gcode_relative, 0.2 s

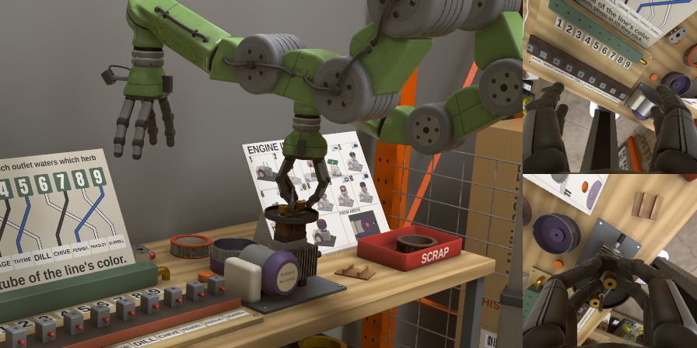R 440 -275 193, 0 0 -100, -98 -21 0, 22, tips 18 -19 147, 18 19 146, -18 19 147, -18 -20 146. L 628 51 332, 0 0 -100, 14 -99 0, 126, tips 18 74 147, 18 -74 147, -18 -74 147, -18 74 147. Base. Camera -265 1408 635, 42 -88 -21, -90 -44 5

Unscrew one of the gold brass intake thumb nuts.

T1 G91 G1 X-7.2 Y1.1 Z0.4 A0.1 B0.0 C-25.6 S22.3
